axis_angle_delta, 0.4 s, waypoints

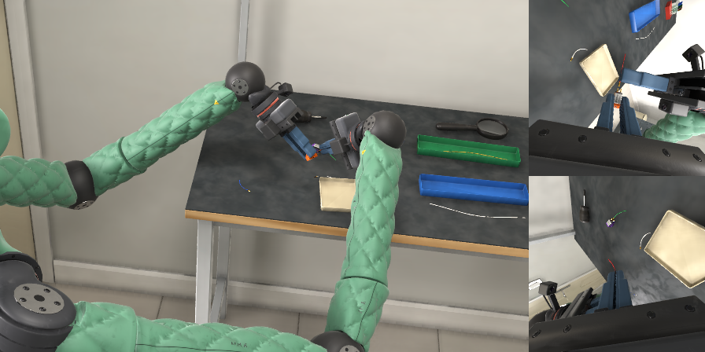R 913 -28 963, 2 75 -66, -2 -66 -75, 1. L 869 -15 962, 32 -72 -62, -2 -66 76, 11. Camera -265 -1127 2112, 53 59 -61, 77 -63 7

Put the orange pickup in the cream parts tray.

right position: -0.5 0.0 0.1; gripper: 0.0
left position: 0.0 0.0 0.0; gripper: 0.0
